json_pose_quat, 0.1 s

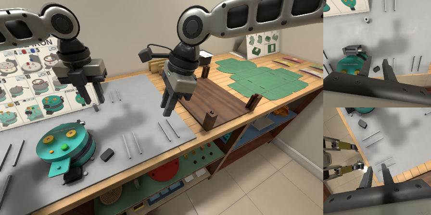R 398 -6 155, -5 26 -97, 98 22 0, 26. L 440 221 151, 0 0 -100, 14 -99 0, 32. Base. Head 1 42. Camera 123 2 405, 74 1 -67, 2 -100 0
{"right": {"position": [0.398, -0.006, 0.155], "rotation": [0.102, -0.621, -0.773, -0.083], "gripper": 0.026}, "left": {"position": [0.440, 0.221, 0.151], "rotation": [0.001, -0.997, -0.071, 0.000], "gripper": 0.032}, "base": [0.000, 0.000, 0.000], "head": [0.018, 0.733]}

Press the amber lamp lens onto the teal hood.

{"right": {"rotation": [0.101, -0.621, -0.773, -0.083]}}
